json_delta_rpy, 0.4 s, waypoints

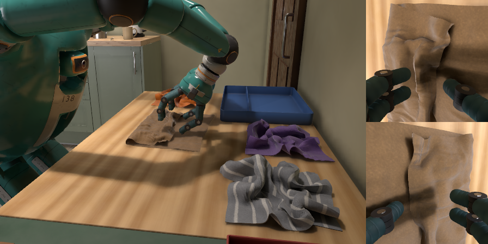R 457 -67 43, -57 0 -82, -82 0 57, 50, tips 0 -35 145, 12 33 146, -12 33 147. L 455 54 41, -58 1 -82, 82 0 -58, 35, tips 0 27 145, 12 -26 147, -12 -25 147. Base. Camera 614 -861 318, -15 93 -32, 99 16 -1

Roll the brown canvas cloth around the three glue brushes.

{"right": {"position": {"x": 15.0, "y": 0.5, "z": -2.6}, "rotation": {"roll": 0.3, "pitch": -8.5, "yaw": 0.0}, "grip": 0.41, "thumb": {"thumb_x": 0.0, "thumb_y": -0.4, "thumb_z": 0.0}, "index": {"index_x": 0.0, "index_y": 0.4, "index_z": 0.0}, "middle": {"middle_x": 0.0, "middle_y": 0.5, "middle_z": 0.0}}, "left": {"position": {"x": 14.7, "y": 0.3, "z": -1.9}, "rotation": {"roll": -0.5, "pitch": -8.9, "yaw": 0.1}, "grip": 0.34, "thumb": {"thumb_x": 0.0, "thumb_y": 3.7, "thumb_z": 0.0}, "index": {"index_x": 0.0, "index_y": -3.7, "index_z": 0.0}, "middle": {"middle_x": 0.0, "middle_y": -3.7, "middle_z": 0.0}}, "base": {"forward": -0.1, "left": 0.0, "turn_left": 0.0}}
